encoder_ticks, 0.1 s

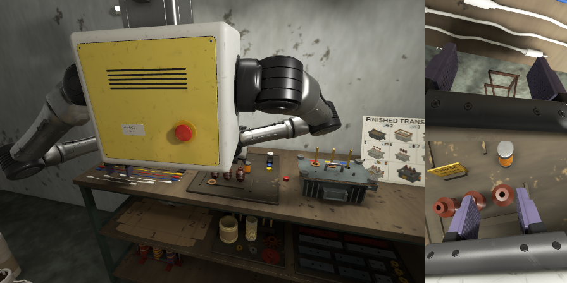R joints 64 33 -111 130 11 -97 -67, 389 -115 141, 68 -9 -73, -12 -99 1, 50. L joints -18 53 -3 115 49 -86 21, 311 440 61, 0 0 -100, 0 -100 0, 94. Torso joints 463. Base. Camera -451 -207 573, 90 22 -38, 22 -97 -4
2774,2419,787,3526,2169,939,1283,50,1845,2656,2018,3351,2603,1072,2288,94,463,0,0,2048

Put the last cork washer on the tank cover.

2739,2315,802,3463,2179,894,1295,50,1845,2657,2019,3351,2603,1073,2288,94,463,0,0,2048
